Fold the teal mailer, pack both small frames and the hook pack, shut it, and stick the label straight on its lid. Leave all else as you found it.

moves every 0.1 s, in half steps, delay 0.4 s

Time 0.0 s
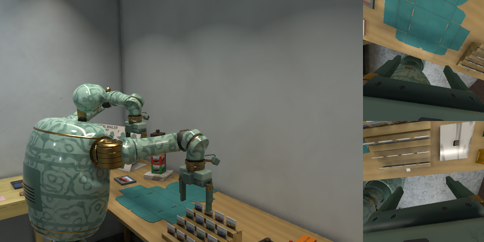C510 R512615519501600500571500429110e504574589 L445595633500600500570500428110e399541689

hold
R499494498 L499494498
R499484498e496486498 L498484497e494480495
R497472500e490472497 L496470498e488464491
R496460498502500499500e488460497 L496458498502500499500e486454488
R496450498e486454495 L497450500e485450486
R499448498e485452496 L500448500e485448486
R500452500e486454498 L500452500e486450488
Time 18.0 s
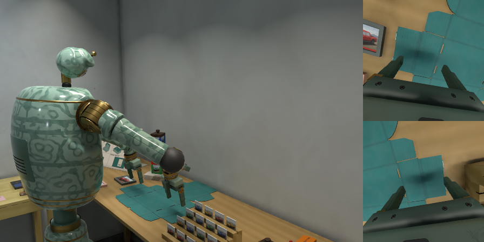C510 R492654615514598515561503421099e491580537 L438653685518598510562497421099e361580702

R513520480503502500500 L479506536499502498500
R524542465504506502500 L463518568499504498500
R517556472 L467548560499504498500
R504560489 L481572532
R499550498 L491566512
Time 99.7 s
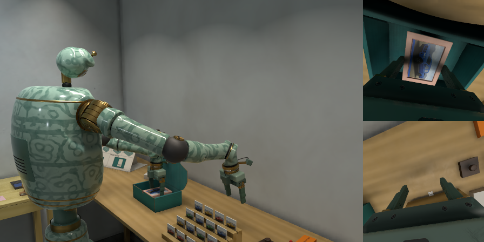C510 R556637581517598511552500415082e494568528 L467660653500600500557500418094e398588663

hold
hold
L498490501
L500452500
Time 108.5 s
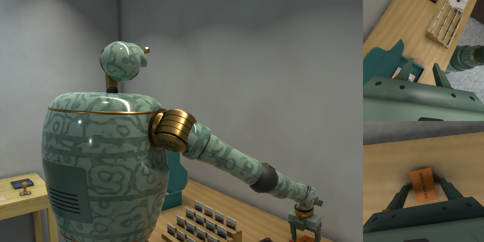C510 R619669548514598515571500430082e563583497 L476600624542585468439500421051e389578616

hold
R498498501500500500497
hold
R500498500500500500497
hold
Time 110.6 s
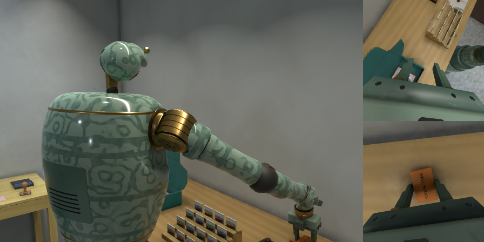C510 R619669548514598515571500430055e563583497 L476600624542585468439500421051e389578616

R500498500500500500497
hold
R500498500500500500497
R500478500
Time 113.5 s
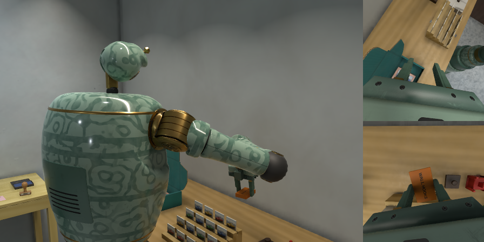C510 R559627576513598516578500438049e568574496 L476600624542585468439500421051e389578616

hold
hold
B500501500
B500506498
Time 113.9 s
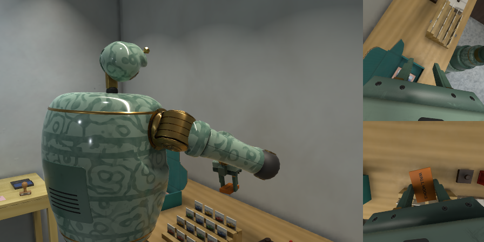C510 R549626580513598517579500439049e566575502 L476600624542585468439500421051e389578616

B501514494
R497498500 B502522491
R496498501499500498500 B503530489
B503536487
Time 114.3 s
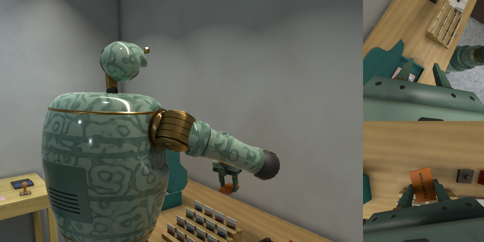C510 R549626580512598517579501439049e565575503 L476600624542585468439500421051e389578617

B504542484
B505547482
R498498501 B505552480
B505556479
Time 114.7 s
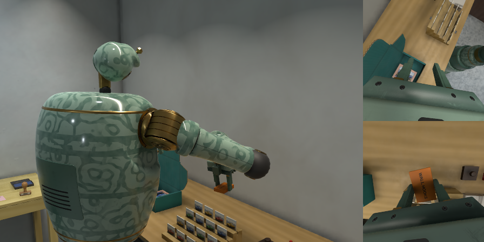C510 R541626584513598516577500437049e555574506 L470600630540585467436500423051e383578626

B506559478
B506561477
B506562476
B507563476
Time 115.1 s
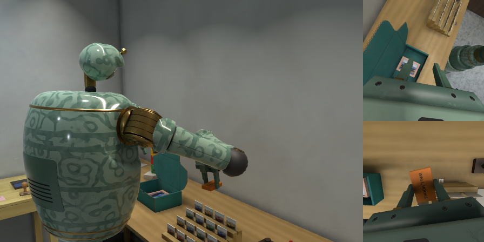C510 R528626592514598515573500432049e537574513 L459600642538585464432500427051e372578643

B507562476
B506561476
B506558478
B506555479
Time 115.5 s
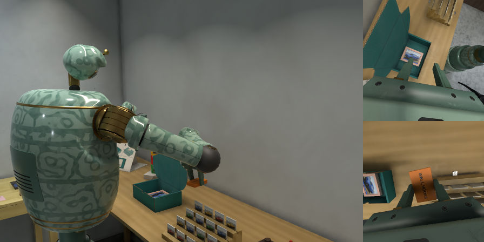C510 R512626602515598514568500427049e516574523 L448600657536585462427500432051e361578664

B505551481
B504546482
B504540484
B503534487
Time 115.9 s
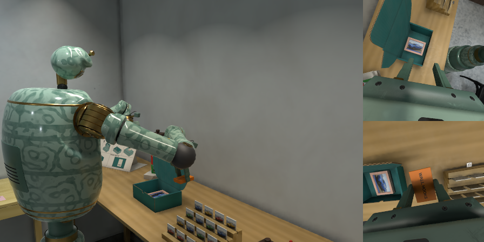C510 R498626613516598513563500422049e497574533 L438600672533585459422500437051e352578685

B502528490
B502521492
B501513495
hold
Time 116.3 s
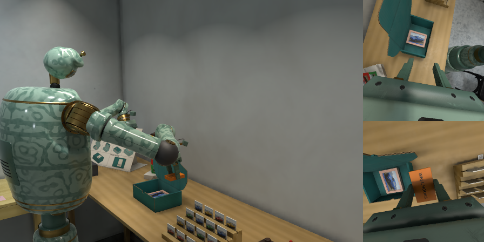C510 R489626621517598512559500419049e483574541 L431600683531585457419500441051e346578700

hold
hold
hold
hold
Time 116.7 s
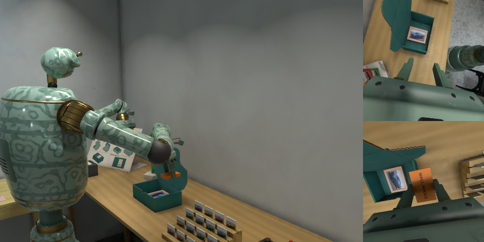C510 R486626624517598512558500418049e479574545 L429600687530585457418500442051e344578705

hold
hold
R482516529
R462532559
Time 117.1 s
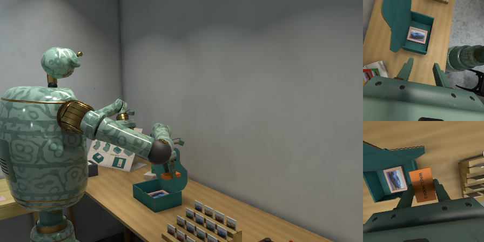C510 R486626624517598512558500418049e479574544 L429600687530585457418500442051e344578705

R454538572
R456536571
R454536569
R454536569502502499500
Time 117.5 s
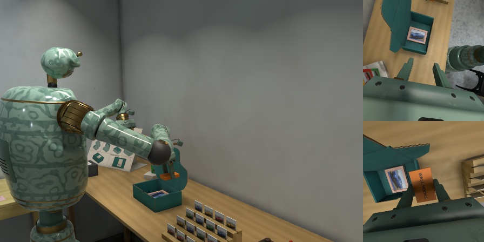C510 R482629630517598512558500418049e478577551 L429600686530585457418500442051e344578705

R456538571
R459540566
R474558539
R490574513
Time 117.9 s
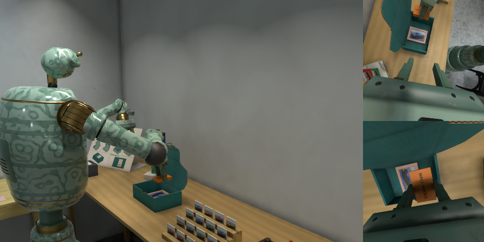C510 R472638645517598511557499418049e472583567 L429600687530585457418500442051e344578705

R499572498
R500558497
R502544499
R500532500
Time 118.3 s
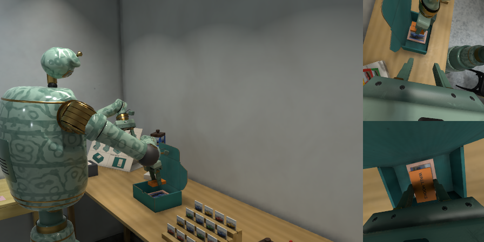C510 R467650654518598511557499418049e464588577 L429600687530585457418500442051e344578705

R499518498
R499506498501500502510
hold
hold
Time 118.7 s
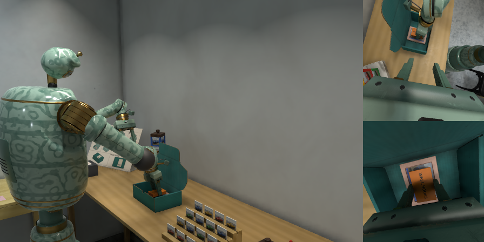C510 R467661654518598512557500418049e460592577 L429600687530585457418500442051e344578705

hold
hold
hold
R500492497
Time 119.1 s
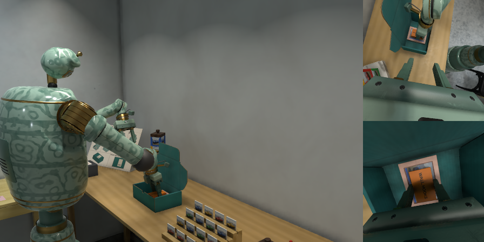C510 R467662654517598512557500418049e460592577 L429600687530585457418500442051e344578705

R500454497
R500414497500498500500 L503500500
R510408480503482498500 L513510508
R521420462508466497500 L525520516
R528438447512456499500 L533524520
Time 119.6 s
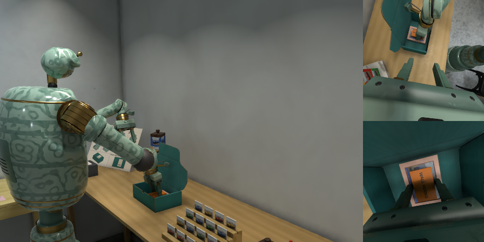C510 R467660654517598512557500418059e462591576 L429600687530585457418500442051e344578705

R530452440512450499497 L534524522
R530456437510446497500 L531524522
R530458440512446499500 L531524522
R535460446512446499500 L532524523
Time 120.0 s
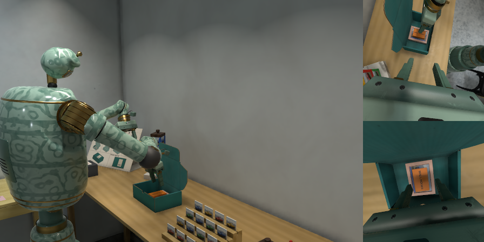C510 R470642649516597519570503429059e471585563 L433603689530585457418500442051e349579704

R540462453513448498500 L532524523502502499500
R543464460513448498500 L532524523
R545466466512448499497 L530522520
R548468471510448497500 L518514514
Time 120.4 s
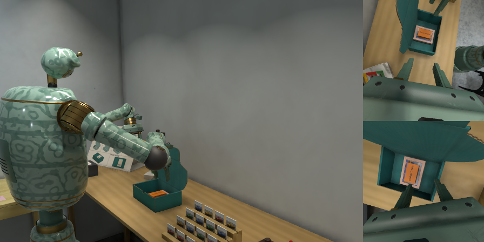C510 R477633636506594533592507462056e476580543 L441609694530585457418499442051e356579701

R551468474512446496500
R549468476513446498500
R549468476513446498497
R551470474512446496500
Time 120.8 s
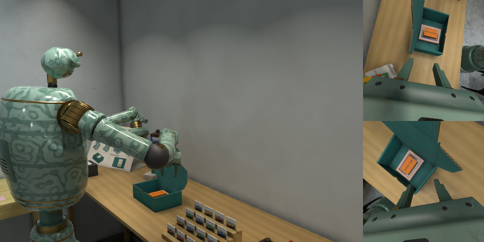C510 R486625627493591542600507501053e478574532 L447614698530585456418500443051e364577698

R546472475510452497500
R528482484507470500500
hold
hold
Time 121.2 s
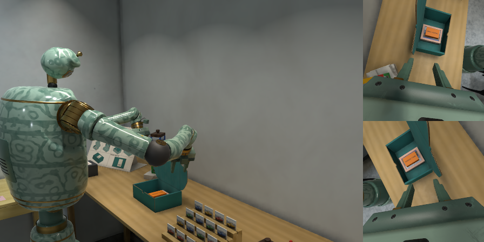C510 R498618622477586545591503541050e479571532 L448614699530585457418500443051e363578698

hold
hold
hold
R505524524504500495500 L524524499502500496500
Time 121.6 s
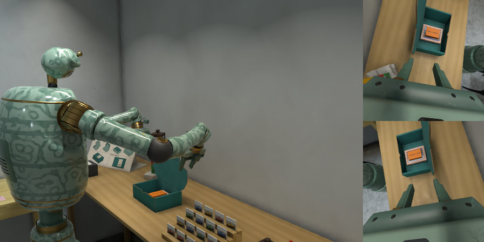C510 R503615619469584544582500557050e480570535 L448614699530585457418500443051e363578698

R512548546506500491500 L549548498504502492500
R510554547504502492500 L550554493504502492500
R502548539504502495500 L537548490504500495500
R492542529 L524542485
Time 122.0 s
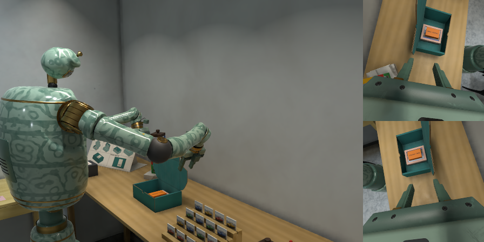C510 R503617621471585545582498557050e480571536 L450616699531585457418502443051e365578696

R488536521 L517536482
R492522513 L509524488
hold
hold
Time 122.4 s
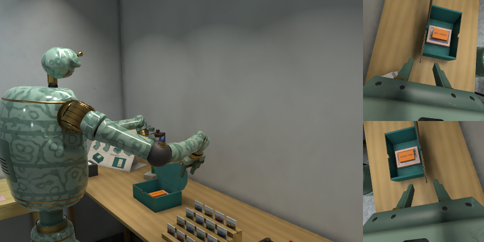C510 R504628630474584547582494556050e478577544 L458627697534584458417505444051e373579690

hold
hold
R500500500500500500460 L502498499500500500460
R500500500500500500460 L500498500500500500460
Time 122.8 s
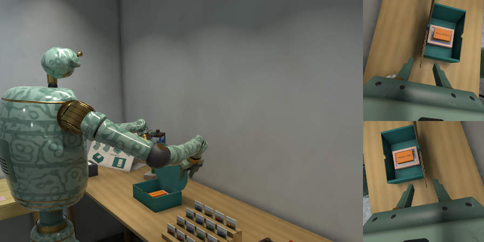C510 R503631632474585547582494556050e477579546 L460630695534585459417506444051e375579688

R499498498500500500460 L499498498502500499460
R499498498500500500483 L499500498502500499482
L499500498500500500500
hold
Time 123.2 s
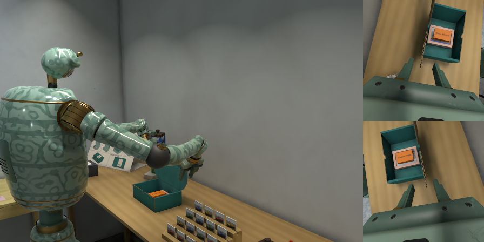C510 R503631632474585547582494556017e477579546 L460630695534585459417506444018e375579688

R496498498500508500500 L496500498500492500500
R489500496502524499500 L492500493499476498500
R484500492503534500500 L487502490499466498500
R481500492504536499500 L485502484498462497500
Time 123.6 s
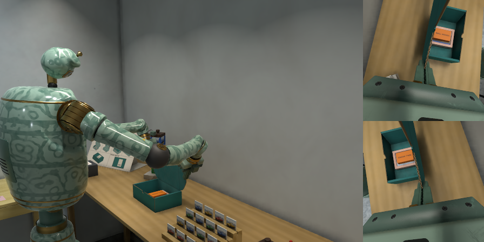C510 R503631631474585547582494556002e477579546 L460630695534585459418506444002e374580688

R482500493504538499500 L485502484498462497500
R481500494504538499500 L487502482499462496500
R479500496504538499500 L490502483499464496500
R480500497506538501500 L490502483498464497500
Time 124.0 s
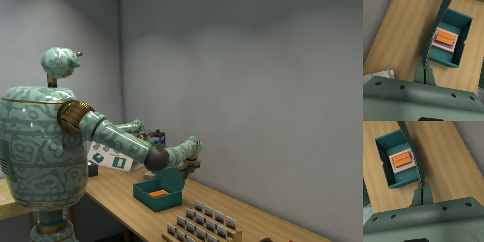C510 R500631630486584553593493536002e476580537 L458630693544584468433507426002e363588691

R482502499506536501500 L491502482498464497500
R483500500504536499500 L491504482499464496500
R481500502504536499500 L493504480499464496500
R481502502506538501500 L496504481498464497500
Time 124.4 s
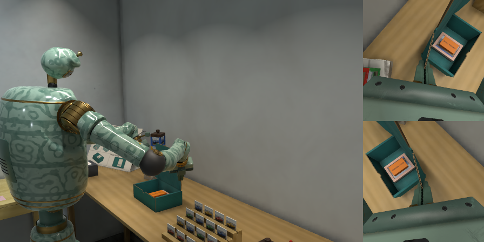C510 R496632629502582557599492508002e474581528 L455630690554582481457508410002e353594690

R481502502506538501500 L497504480498464497500e493530468
R482500503506536501500 L497504480499464496500
R484500505507536500500 L498504481499464496500
R485500506507536500500 L500504483499464496500
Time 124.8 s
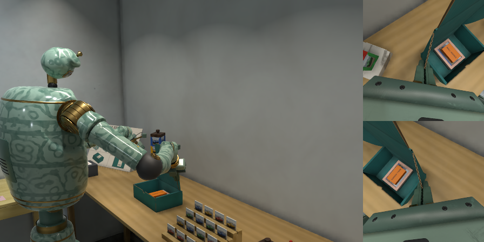C510 R492632629519580557597492479002e471584526 L453631686560580496484508402002e348600687

R484500509507536500500 L500504483499464496500
R484502509507536500500 L501504482498464494500
R484502509507536500500e474536529 L501506482498464494500
R483502508509536498500 L501506482500464493500
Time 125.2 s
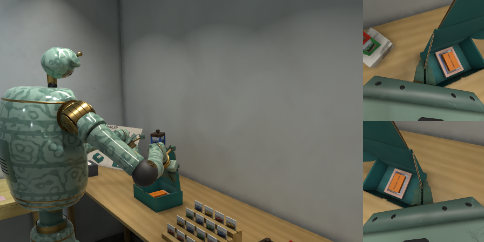C510 R489633630534577553588494452002e467591528 L453631682562577513513506401002e348606679

R483504508510536497500 L501506482501466492500
R483504508512536496500 L501506482502466489500
R484508505514530492500 L498512481504470485500
R484516499518522484500 L492520483510480477500
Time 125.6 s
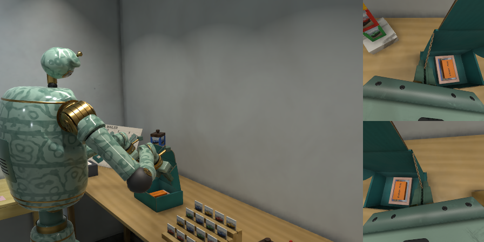C510 R485633632549574546571497430002e460599534 L453632678561574529540502409002e350611668

R482520493521512474500 L486524485517488472500
R483522490522506469500e477510472 L484526489520494470500
R484524489519502468500 L484528492523500470500
R490526490518498467500 L485530494524502472500e459506508
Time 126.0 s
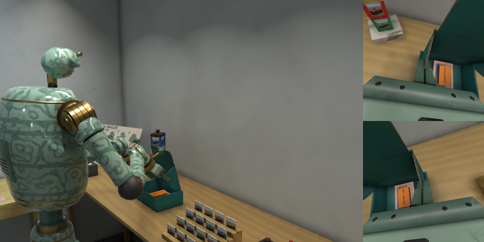C510 R482636633563565541553502415002e451607538 L453635675562565544559498419002e349615658

R490528490518498467500 L485532494524504472500e468504504
R492528489518498467500 L486532495524504472500e476504498
R494520492512498473500 L488526497520504480500
R498508497505498486500 L493514498510502490500
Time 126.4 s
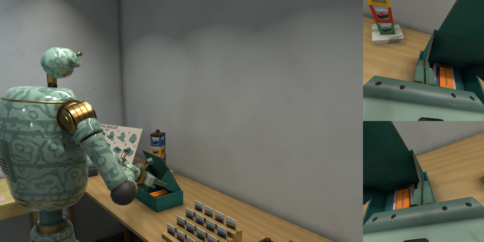C510 R478642631576542550553503415002e446609532 L450640673574542553560497420002e339617659

hold
R500498500
hold
hold
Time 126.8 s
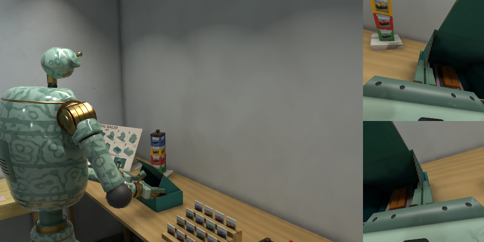C510 R477646629580523555556502417002e443611531 L448645672580522556557498418002e335618658

hold
R500496500
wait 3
R499498498500502500514
hold
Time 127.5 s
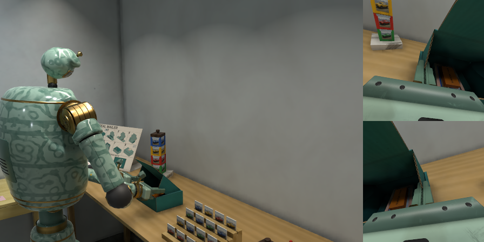C510 R477646630581523555556501417002e443611531 L448645672580523556558498418002e335618658

hold
L498500501500500500500
R482494486500500500506
R453486460
R464478449490490500504
